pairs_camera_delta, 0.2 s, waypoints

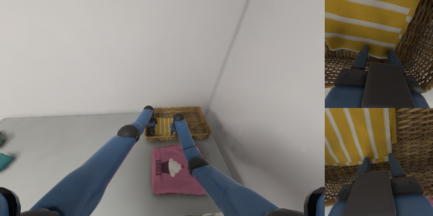R 110 212 915, -1 63 78, 100 -3 4, 52. L -77 183 947, 11 73 67, 3 67 -74, 54. Base. Head 0 42. Camera 1600, 0 -74 -67

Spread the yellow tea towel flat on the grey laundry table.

R: position x=+0 y=+2 z=+2 | L: position x=+0 y=+2 z=+1 | base forward=+0 left=+0 turn_left=+0.0 | head pan=+0.0 tilt=+0.1
